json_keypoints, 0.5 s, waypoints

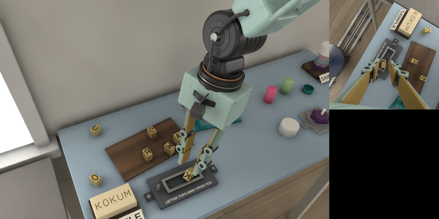R 668 411 95, -6 19 -98, 93 37 1, 33. Camera 336 671 717, 60 -32 -73, -45 -89 3
{"arm": {"points": [675.7, 388.5, 212.6, 643.5, 401.1, 94.6, 692.9, 420.8, 95.2]}}

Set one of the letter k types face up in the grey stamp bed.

{"arm": {"points": [675.6, 390.5, 171.9, 642.9, 401.9, 53.9, 691.9, 422.8, 54.4]}}
